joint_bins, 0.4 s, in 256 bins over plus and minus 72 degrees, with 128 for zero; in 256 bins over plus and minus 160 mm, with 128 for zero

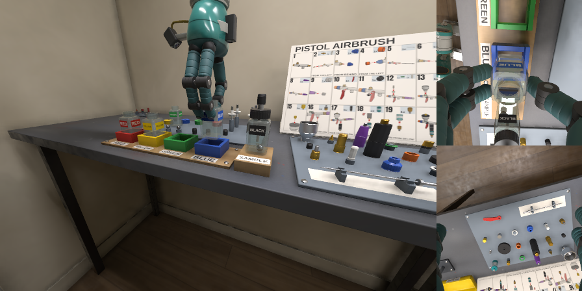R joints 147 71 -74 120 129 -98 -5, 352 -119 260, 0 0 -100, 0 100 0, 126, tips 0 -75 146, 12 74 147, -12 74 147. L joints 134 88 -95 132 -74 80 82, 391 220 93, -1 0 -100, 98 21 -1, 31, tips 0 24 145, 12 -24 147, -12 -24 147. Torso joints 360. Base. Head 34 20. Camera 169 53 121, 77 53 -35, 56 -83 0

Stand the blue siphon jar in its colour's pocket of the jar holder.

128 128 128 128 128 128 128 255 128 128 128 128 128 128 128 128 128 126 128 127 128 126 126 129 34 128 128 128 128 128 128 128 128 128 128 128 128 128 128 128
